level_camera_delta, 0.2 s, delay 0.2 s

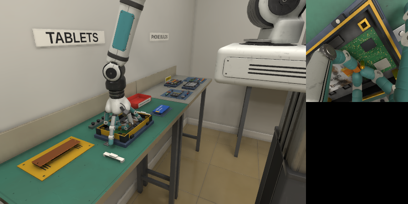R -136 375 680, 3 100 5, -89 0 46, 11, tips 0 -13 132, 104 -34 136, 8 11 132, -8 12 132, -103 -33 137. Base. Camera 401, 0 35 94, 100 -1 0

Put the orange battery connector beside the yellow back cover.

R500496501500500500489t500522478i490503506m487482479r513481479l507502505 B500500500
